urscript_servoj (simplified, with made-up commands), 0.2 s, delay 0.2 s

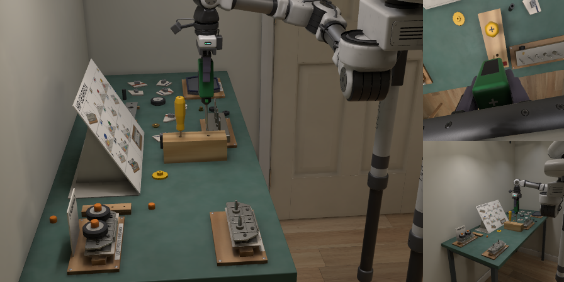R joints 92 100 -73 107 104 -101 -164, 610 -280 264, 3 1 -100, 2 -100 -1, 42. Torso joints 649. Base. Camera 713 1332 781, -7 -91 -41, -100 8 -1
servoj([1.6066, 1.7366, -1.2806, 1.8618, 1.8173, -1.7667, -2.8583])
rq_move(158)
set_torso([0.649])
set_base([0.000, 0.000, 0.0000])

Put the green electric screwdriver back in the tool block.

servoj([1.6312, 1.7351, -1.2833, 1.8526, 1.8125, -1.7681, -2.8933])
rq_move(181)
